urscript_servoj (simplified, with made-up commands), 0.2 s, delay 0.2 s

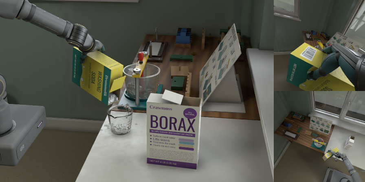R joints -65 0 -31 123 -110 -39 122, 320 340 263, -32 42 -85, 64 75 13, 61, tips 14 -5 104, 21 73 108, 3 64 106. Torso joints 540. Base. Camera 744 -1123 821, -15 89 -42, 99 16 -1
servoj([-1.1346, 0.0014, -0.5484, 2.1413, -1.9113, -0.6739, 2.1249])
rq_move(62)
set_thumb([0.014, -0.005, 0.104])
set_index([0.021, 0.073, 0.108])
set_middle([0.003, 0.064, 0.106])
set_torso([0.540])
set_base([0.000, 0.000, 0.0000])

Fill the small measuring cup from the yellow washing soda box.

servoj([-1.0417, 0.2131, -0.7526, 1.9659, -1.7546, -1.1371, 2.1377])
rq_move(110)
set_thumb([0.014, 0.011, 0.105])
set_index([0.020, 0.068, 0.109])
set_middle([0.003, 0.053, 0.102])
